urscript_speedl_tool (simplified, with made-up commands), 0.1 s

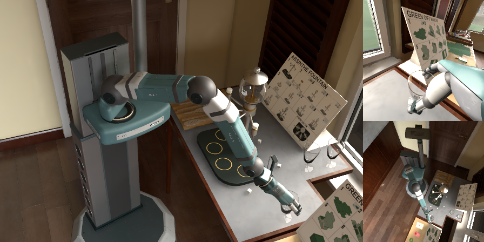R 462 1316 991, 41 87 29, 57 0 -82, 83, tips 15 -3 124, 24 96 125, 7 96 125. Base. Camera 1415, 2 67 74, 100 -4 0

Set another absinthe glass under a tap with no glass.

speedl(in_tool([0.000, 0.000, 0.000, 0.00, 0.00, 0.00]), a=5)
rq_move(39)
set_thumb([0.000, 0.025, 0.000])
set_index([0.000, -0.036, 0.000])
set_middle([0.000, -0.031, 0.000])
set_base([0.000, 0.000, 0.00])
